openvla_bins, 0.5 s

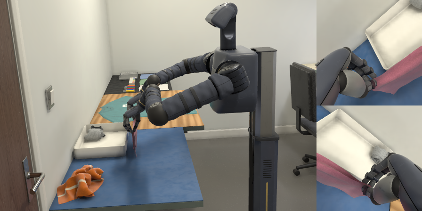R -129 62 2102, 0 97 26, -100 0 0, 0, tips 16 37 123, 22 52 125, 4 53 125, -13 47 122, -28 50 109. L -129 119 1891, 1 97 26, 100 -1 -1, 0, tips 16 -38 124, 21 -53 125, 3 -51 124, -12 -47 122, -27 -49 109. Base. Camera 748, -6 -96 -26

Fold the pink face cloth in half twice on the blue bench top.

162 153 136 128 118 145 0 128 128 128 128 128 128 128 128 128 128 128 128 128 128 128 167 152 136 130 117 146 0 128 128 128 128 128 128 128 128 128 128 128 128 128 128 128 128 128 128
